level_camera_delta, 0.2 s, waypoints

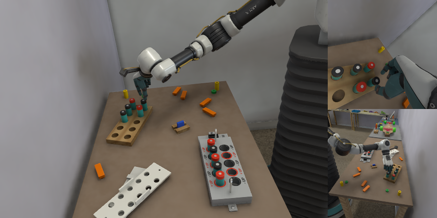R -151 570 992, 0 100 0, -46 0 89, 20, tips 15 22 124, 15 72 126, 6 43 74, -10 40 66, -22 40 59. Base. Camera 667, -6 55 83, 99 10 0

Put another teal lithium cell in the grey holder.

R500504500500500500499t500500500i500500500m500500499r500500500l500500500 B500500500
